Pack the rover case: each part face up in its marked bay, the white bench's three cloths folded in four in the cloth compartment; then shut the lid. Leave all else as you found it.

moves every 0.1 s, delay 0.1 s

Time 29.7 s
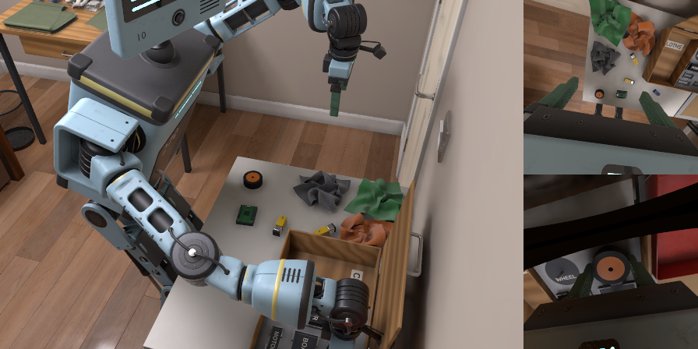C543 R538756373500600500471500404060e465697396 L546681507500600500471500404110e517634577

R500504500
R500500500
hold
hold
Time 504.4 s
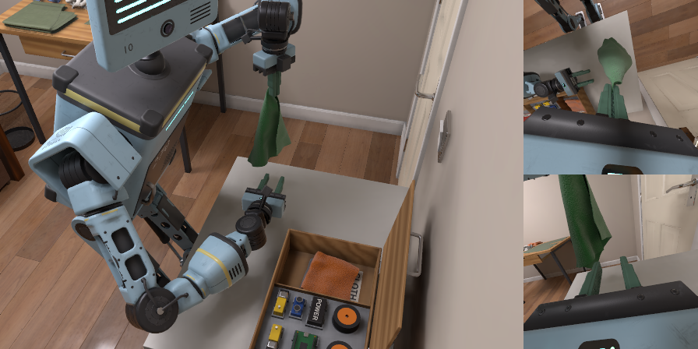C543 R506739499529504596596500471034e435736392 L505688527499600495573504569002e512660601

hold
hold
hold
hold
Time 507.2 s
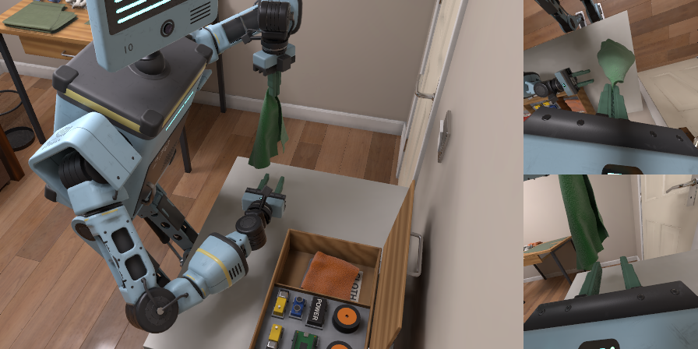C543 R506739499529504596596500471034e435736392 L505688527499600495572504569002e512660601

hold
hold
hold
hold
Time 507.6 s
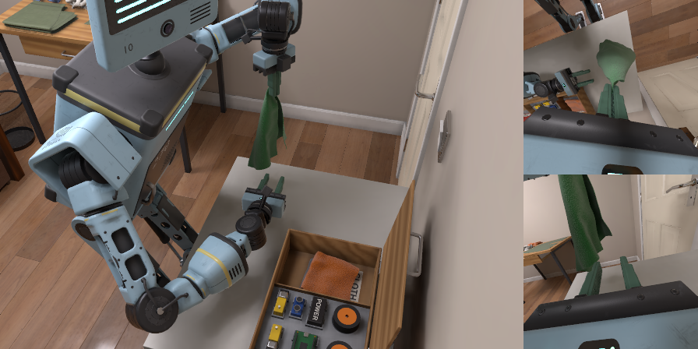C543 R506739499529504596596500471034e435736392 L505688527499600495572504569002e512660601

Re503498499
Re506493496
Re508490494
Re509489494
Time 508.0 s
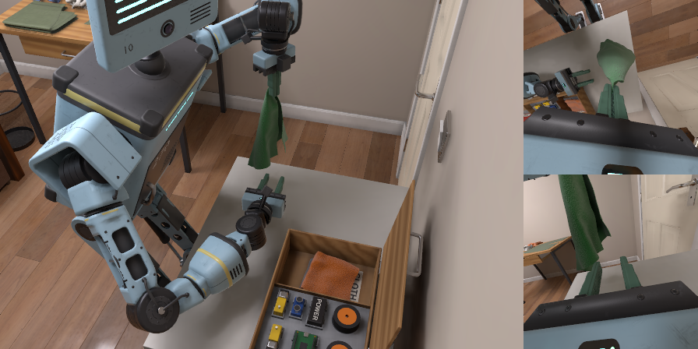C543 R506739500529504596596500471034e437733390 L505688527499600495572504569002e512660601

Re509490494
R500502501
R499504502
R498507505500499500500
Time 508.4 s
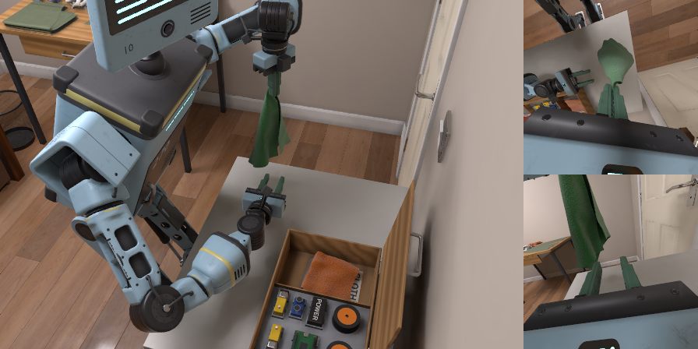C543 R506740500529504596596500471034e439732389 L505688527499600495572504569002e512660601

R497510507
R496513509
R496514509
R496515509
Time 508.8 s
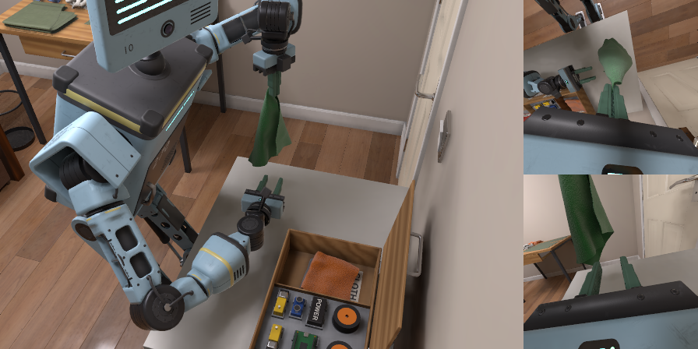C543 R504744503528503596596500472034e438736393 L505688527499600495572504569002e512660601

R495515510
R495515510
R495515510
R495517511e496510512
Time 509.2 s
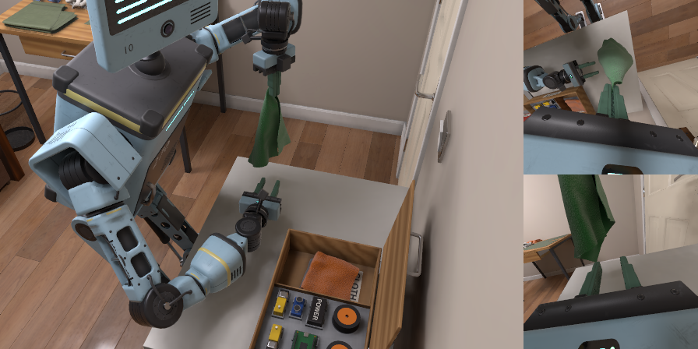C543 R503750507528505596596499472034e438737395 L505688527499600495573504569002e512660601

R493521513503499500500e488518518
R491523514
R489526517
R502501499500500501500 L502500499
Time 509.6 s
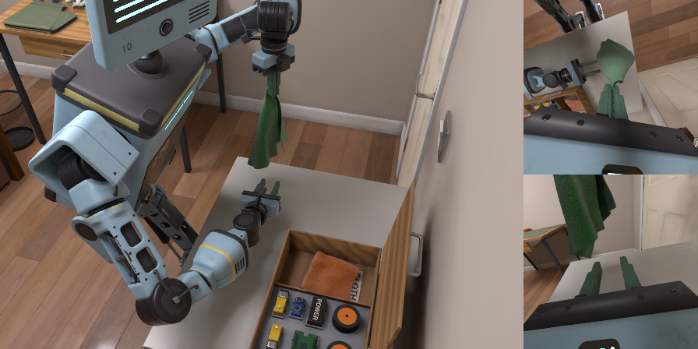C543 R502752508531512594595490470034e441734394 L505688527499600495572504569002e512660602

hold
hold
hold
hold
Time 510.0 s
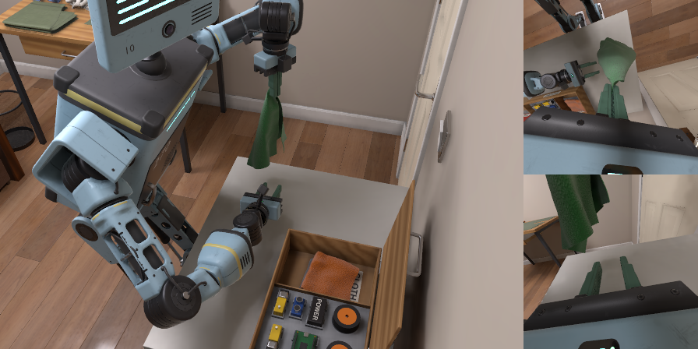C543 R504754507530517594595493471034e445730392 L506688526499600495572504569002e512660601

hold
hold
hold
hold
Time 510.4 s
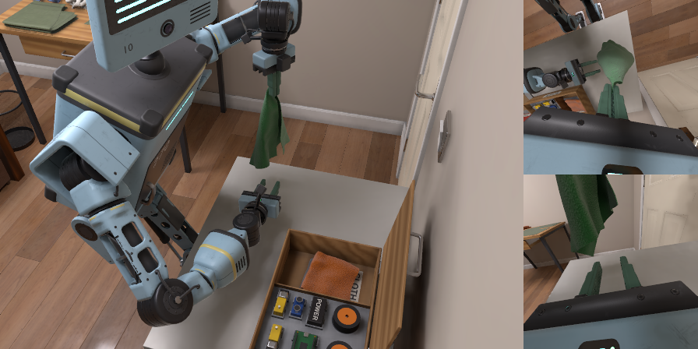C543 R503753508530513594595493470034e442733394 L505688527499600495572504569002e512660601

hold
hold
hold
hold
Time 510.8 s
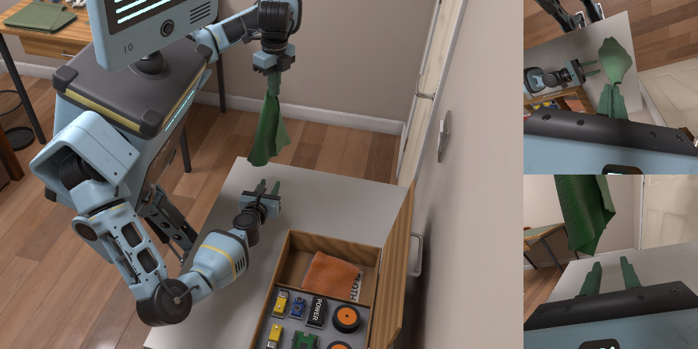C543 R503752508531512594595493470034e442733394 L505688527499600495572504569002e512660601

hold
hold
hold
hold
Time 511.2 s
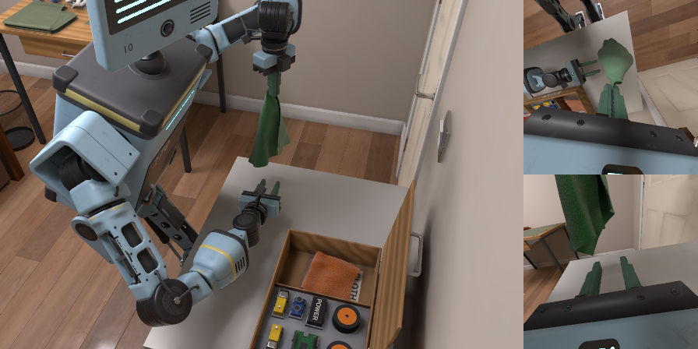C543 R503752508531512594595493470034e442733394 L505688527499600495572504569002e512660601

hold
hold
hold
hold
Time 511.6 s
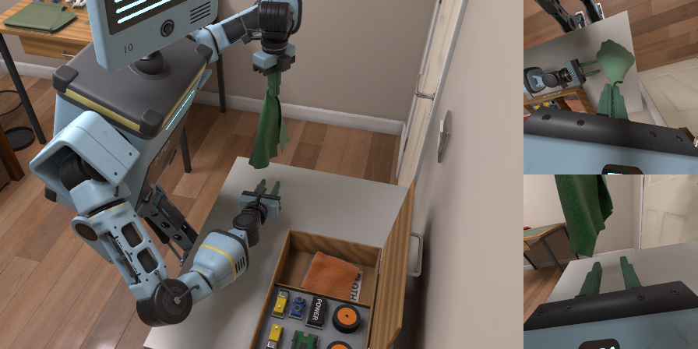C543 R503752508531512594595493470034e442733394 L505688527499600495572504569002e512660601

hold
hold
hold
hold
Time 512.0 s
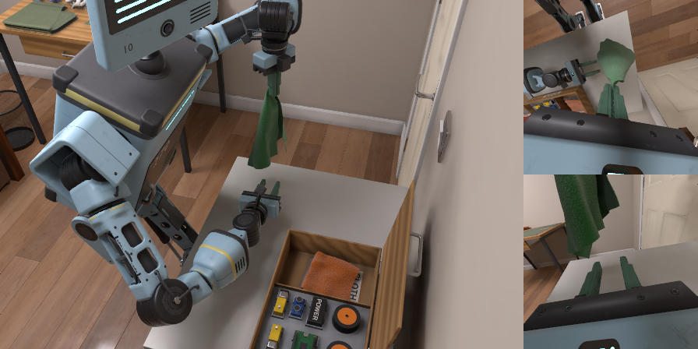C543 R503752508531513594595493470034e442733394 L505688527499600495572504569002e512660601

hold
hold
hold
hold
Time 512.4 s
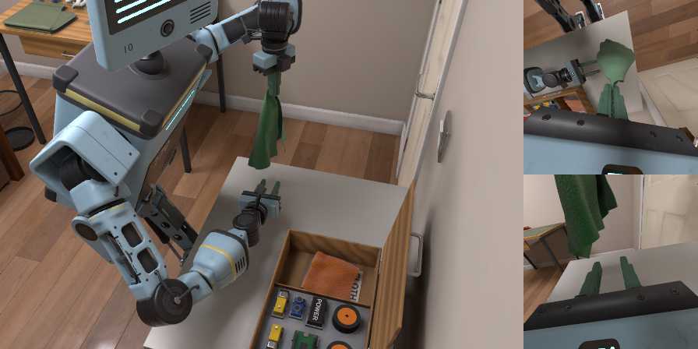C543 R503752508531513594595493470034e442733394 L505688527499600495572504569002e512660601

hold
hold
hold
hold
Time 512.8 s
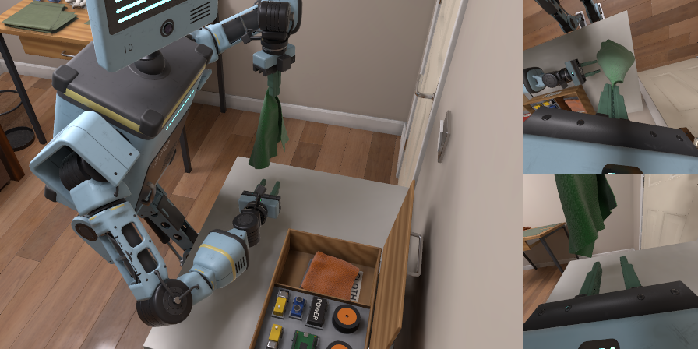C543 R503752508531513594595493470034e442733394 L505688527499600495572504569002e512660601

hold
hold
hold
hold
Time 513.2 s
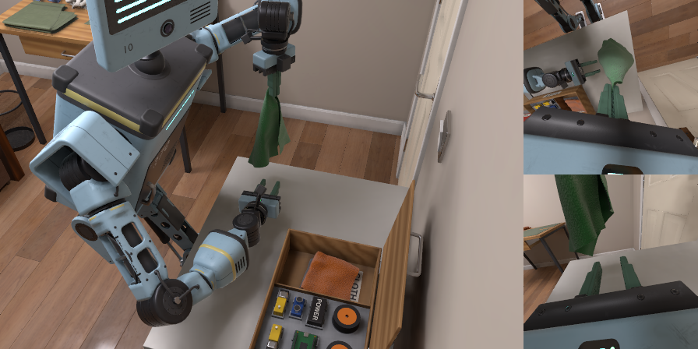C543 R503752508531513594595493470034e442733394 L505688527499600495572504569002e512660601

hold
hold
hold
hold
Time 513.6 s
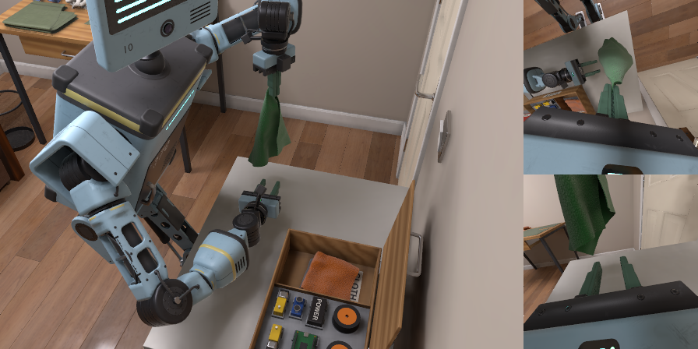C543 R503752508531513594595493470034e442733394 L505688527499600495572504569002e512660601

hold
R500498500501500500506
R501495500501499500500
R502491500501498501500
R504489500502498501500
R504487499502498501500
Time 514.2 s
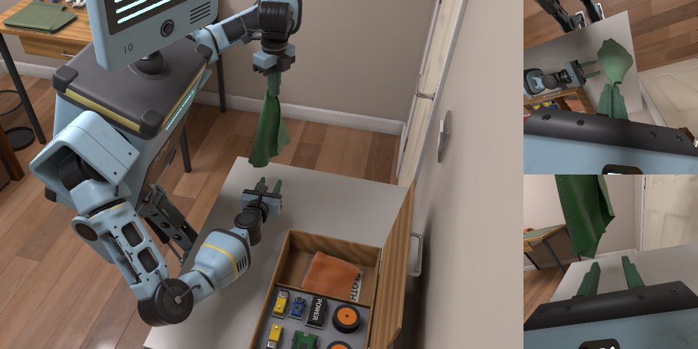C543 R504749508528511595596495472040e443732393 L505688527499600495572504569002e512660601

R504486499501497501500
R504486499501497501500
R504487499502497501500
R504486499502497502500e508491499
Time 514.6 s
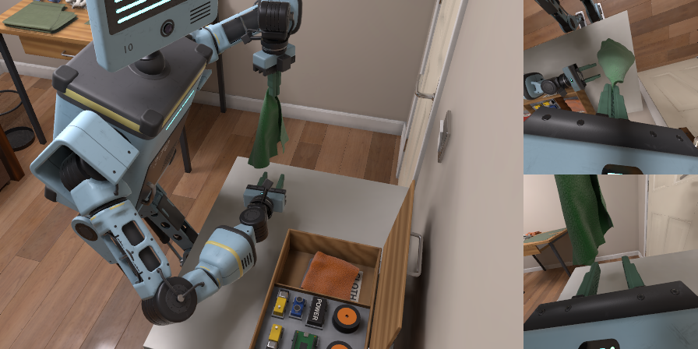C543 R506743507524509597597497476040e446730393 L505688527499600495572504569002e512660601

R504486500501498502500e509489498
R504487499501498501500e507492499
R503488500501497501500e505496499
R503490499e504497500 L500500500
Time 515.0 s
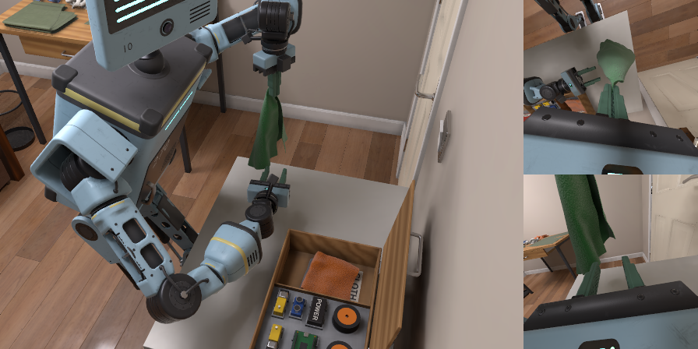C543 R507737507520508598598500480040e449726392 L505688527499600495572504569002e512660601

R501495500501499500500e502498500
R501498500e501499500
hold
hold
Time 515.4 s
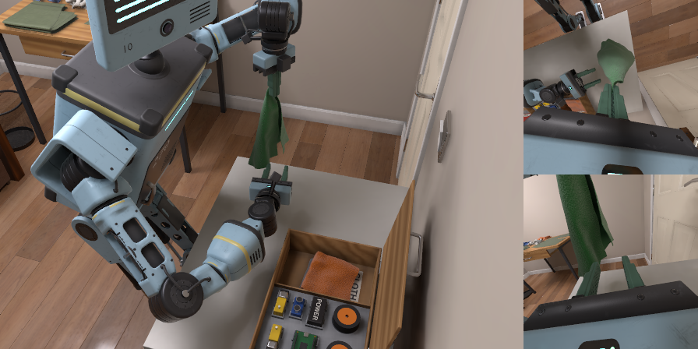C543 R508736507519508598598500481040e450726392 L505688527499600495572504569002e512660601

hold
hold
hold
hold
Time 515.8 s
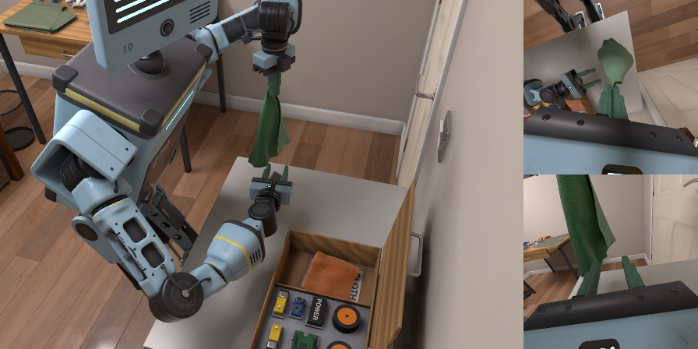C543 R508736507519508598598500481040e450726392 L505688527499600495572504569002e512660601

hold
hold
hold
hold
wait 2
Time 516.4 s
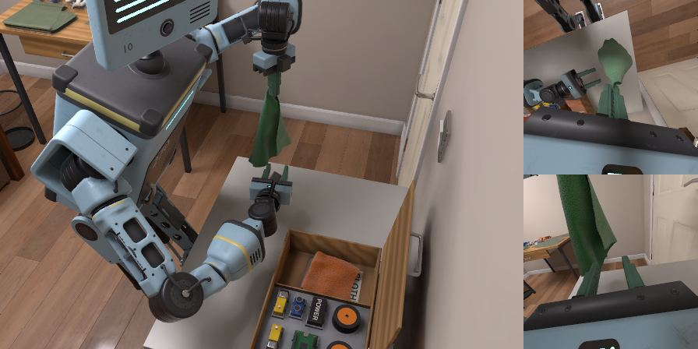C543 R508736507519508598598500481040e450726392 L505688527499600495572504569002e512660601

hold
hold
hold
hold
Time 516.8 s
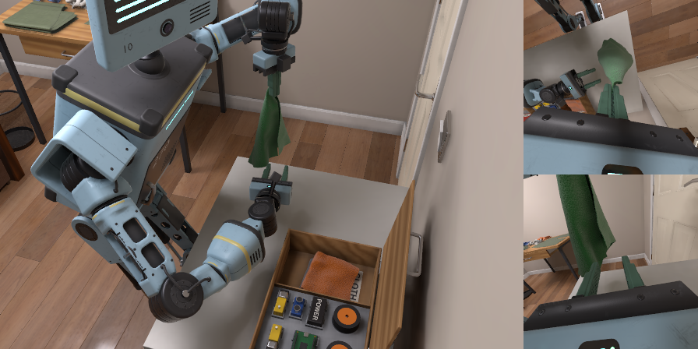C543 R508736507519508598598500481040e450726392 L505688527499600495572504569002e512660601

hold
hold
hold
hold
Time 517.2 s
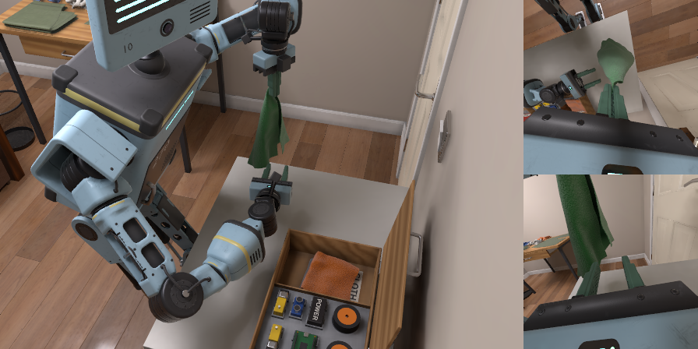C543 R508736507519508598598500481040e450726392 L505688527499600495572504569002e512660601

hold
hold
hold
hold
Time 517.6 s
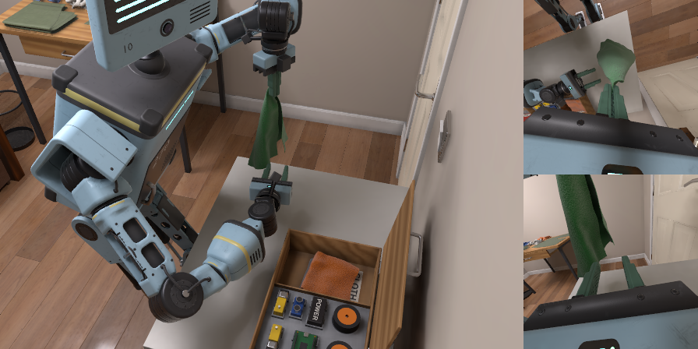C543 R508736507519508598598500481040e450726392 L505688527499600495572504569002e512660601

hold
hold
hold
hold
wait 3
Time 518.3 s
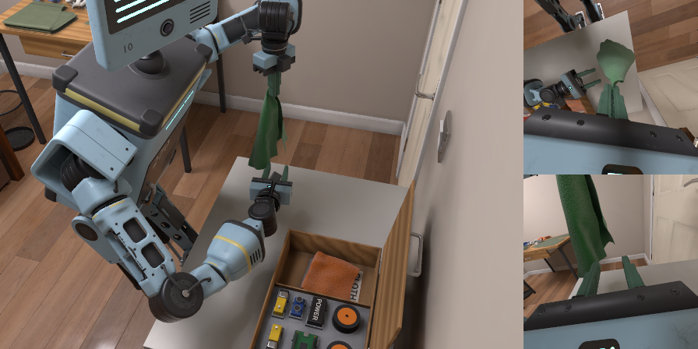C543 R508736507519508598598500481040e450726392 L505688527499600495572504569002e512660601

hold
hold
hold
hold
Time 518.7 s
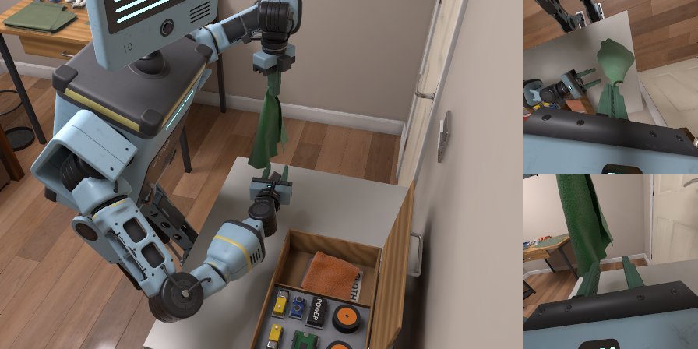C543 R508736507519508598598500481040e450726392 L505688527499600495572504569002e512660601

hold
hold
hold
hold
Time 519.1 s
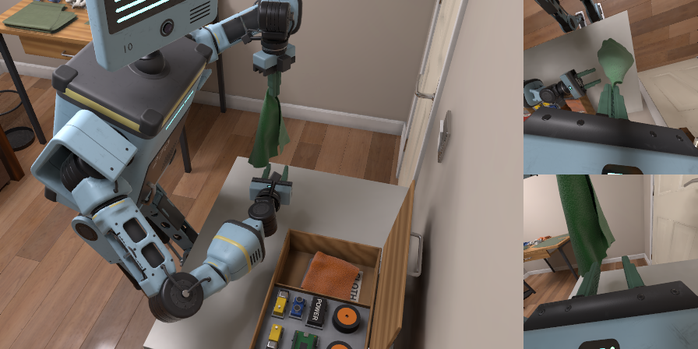C543 R508736507519508598598500481040e450726392 L505688527499600495572504569002e512660601

hold
hold
hold
hold
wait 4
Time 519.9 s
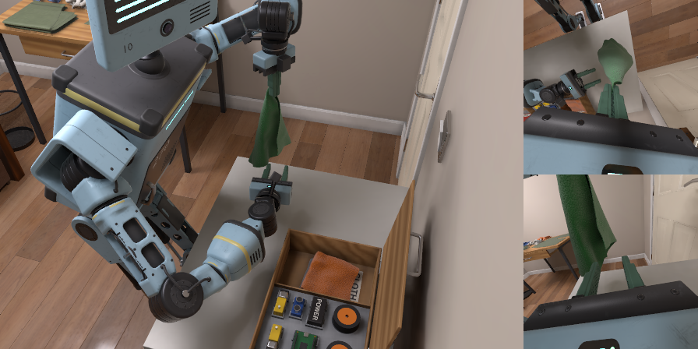C543 R508736507519508598598500481040e450726392 L505688527499600495572504569002e512660601

hold
hold
hold
hold
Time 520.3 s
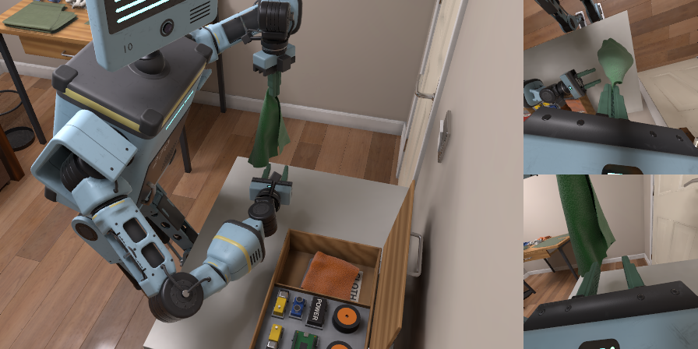C543 R508736507519508598598500481040e450726392 L505688527499600495572504569002e512660601

hold
hold
hold
hold
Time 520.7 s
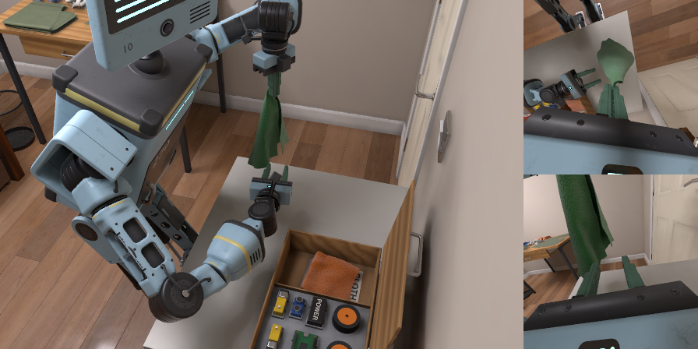C543 R508736507519508598598500481040e450726392 L505688527499600495572504569002e512660601

hold
hold
hold
hold
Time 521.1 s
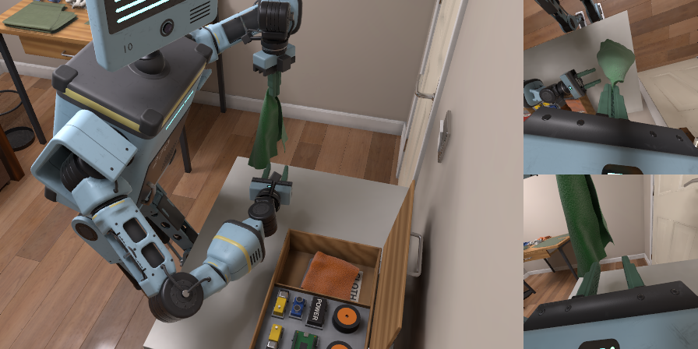C543 R508736507519508598598500481040e450726392 L505688527499600495572504569002e512660601

hold
hold
hold
hold
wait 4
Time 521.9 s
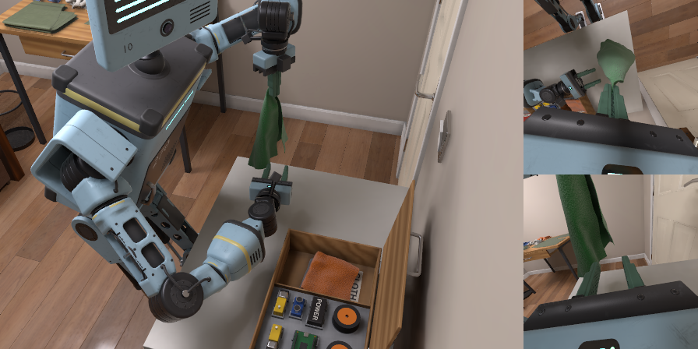C543 R508736507519508598598500481040e450726392 L505688527499600495572504569002e512660601

hold
hold
hold
hold
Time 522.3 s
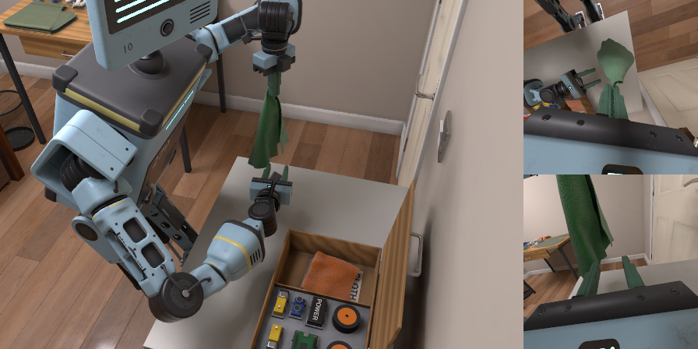C543 R508736507519508598598500481040e450726392 L505688527499600495572504569002e512660601

hold
hold
hold
hold
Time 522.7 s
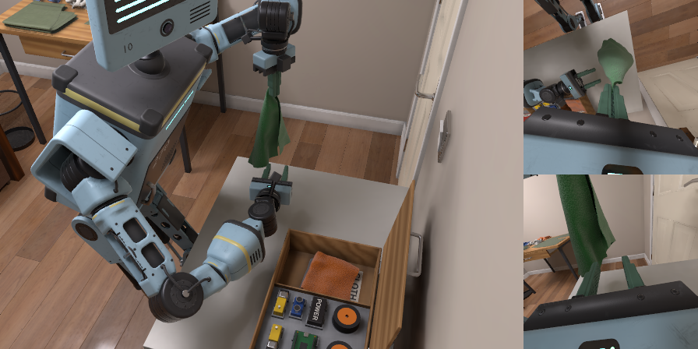C543 R508736507519508598598500481040e450726392 L505688527499600495572504569002e512660601

hold
hold
hold
hold
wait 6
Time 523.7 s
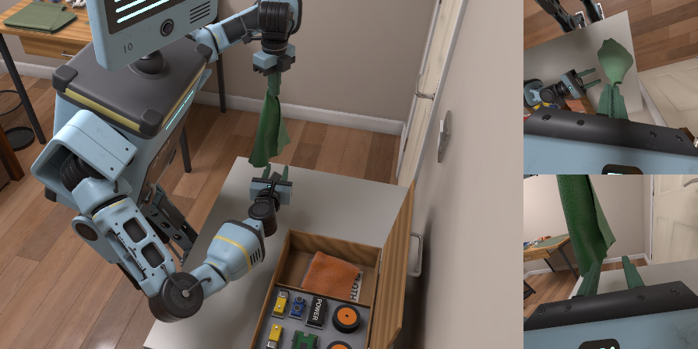C543 R508736507519508598598500481040e450726392 L505688527499600495572504569002e512660601

hold
hold
hold
hold
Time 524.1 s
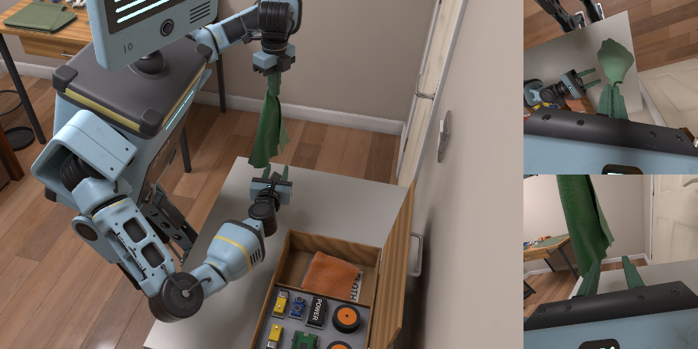C543 R508736507519508598598500481040e450726392 L505688527499600495572504569002e512660601

hold
hold
hold
hold
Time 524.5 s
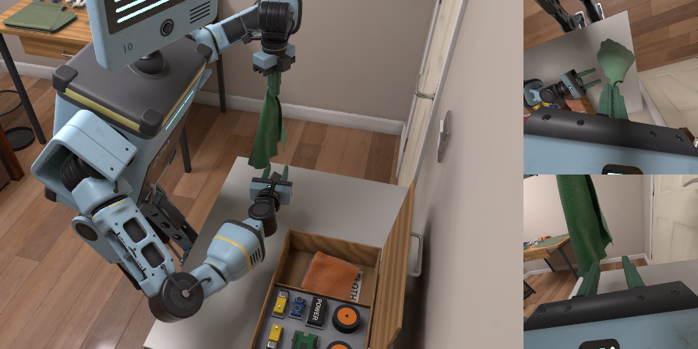C543 R508736507519508598598500481040e450726392 L505688527499600495572504569002e512660601

hold
hold
hold
hold
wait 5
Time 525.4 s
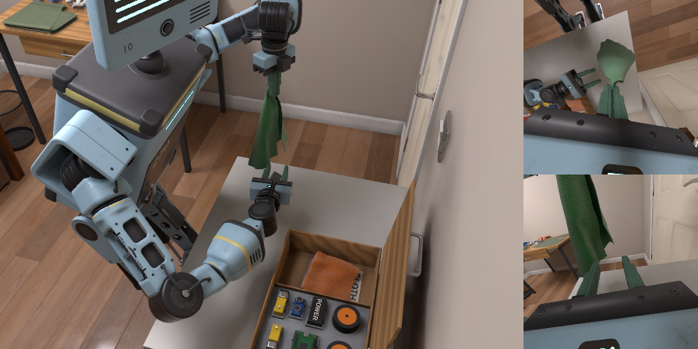C543 R508736507519508598598500481040e450726392 L505688527499600495572504569002e512660601

hold
hold
hold
hold
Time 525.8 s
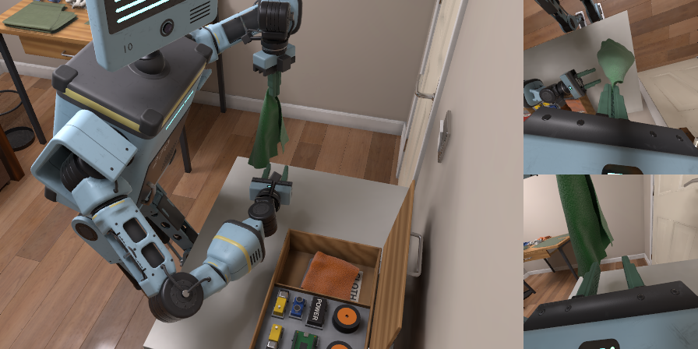C543 R508736507519508598598500481040e450726392 L505688527499600495572504569002e512660601

hold
hold
hold
hold
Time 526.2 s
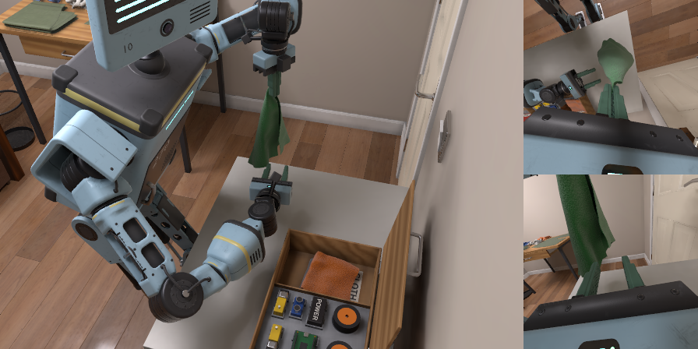C543 R508736507519508598598500481040e450726392 L505688527499600495572504569002e512660601

hold
hold
hold
hold
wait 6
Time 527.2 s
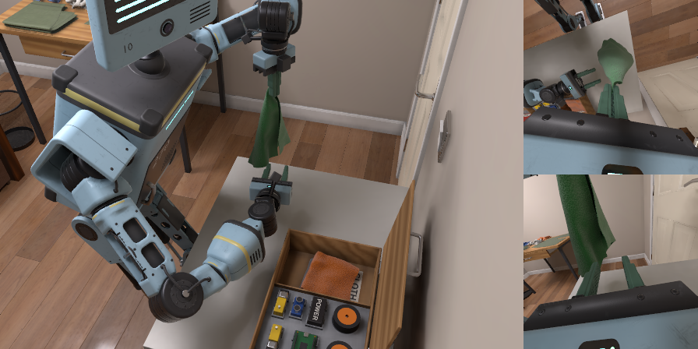C543 R508736507519508598598500481040e450726392 L505688527499600495572504569002e512660601

hold
hold
hold
hold
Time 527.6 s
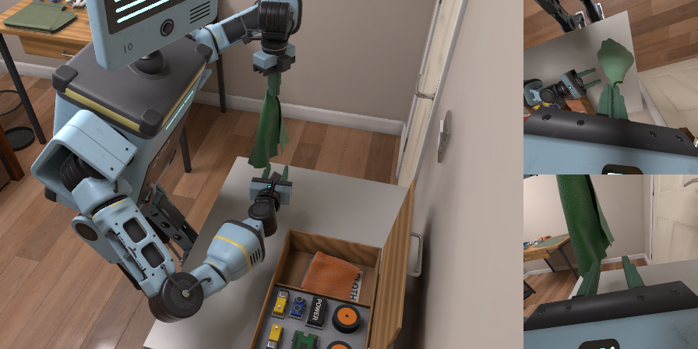C543 R508736507519508598598500481040e450726392 L505688527499600495572504569002e512660601

hold
hold
hold
hold
